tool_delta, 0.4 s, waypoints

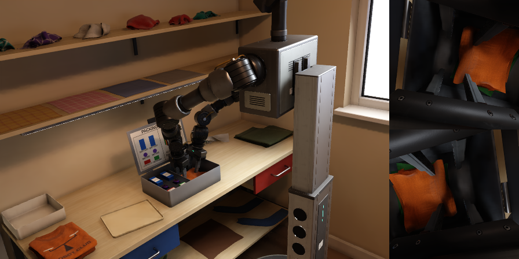R -74 929 1797, -26 96 -6, -68 -13 72, 44. L -136 929 1738, 5 97 23, 68 14 -72, 44. Base. Camera 1746, -3 36 93, 100 7 0

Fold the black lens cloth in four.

R505473387504499501500 L520526390496500499500 B500500500
